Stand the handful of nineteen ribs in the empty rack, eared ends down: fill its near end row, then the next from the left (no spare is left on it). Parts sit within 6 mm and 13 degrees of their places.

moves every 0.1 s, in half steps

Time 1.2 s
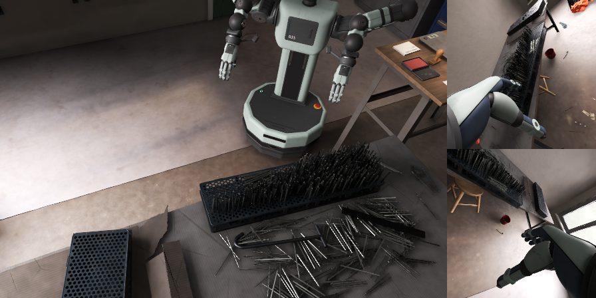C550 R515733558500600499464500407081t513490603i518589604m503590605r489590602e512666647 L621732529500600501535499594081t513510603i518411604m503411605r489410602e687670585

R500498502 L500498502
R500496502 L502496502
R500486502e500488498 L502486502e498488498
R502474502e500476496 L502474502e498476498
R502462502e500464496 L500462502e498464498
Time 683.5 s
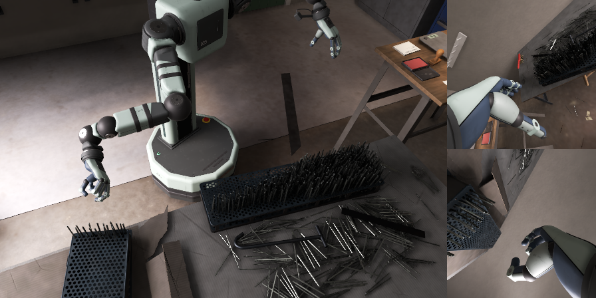C550 R409729394463542417590493456018t513518591i514561591m505536562r492534555e469697464 L600689538499600500426499568081t513510603i518411604m503411605r489410602e572627620

hold
hold
hold
hold
hold
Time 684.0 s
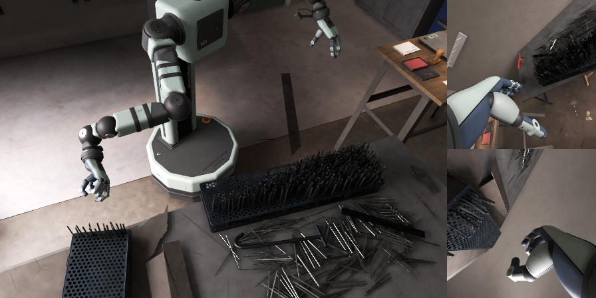C550 R409730394463542417590493456018t513518591i514561591m505536562r492534555e469697464 L600689538499600500426499568081t513510603i518411604m503411605r489410602e572627620

hold
hold
hold
hold
hold
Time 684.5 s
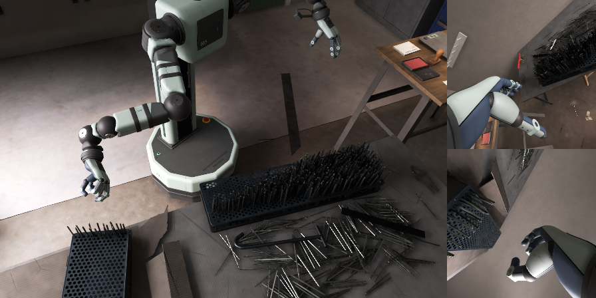C550 R409730394463542417590493456018t513518591i514561591m505536562r492534555e469697464 L600689538499600500426499568081t513510603i518411604m503411605r489410602e572627620

done
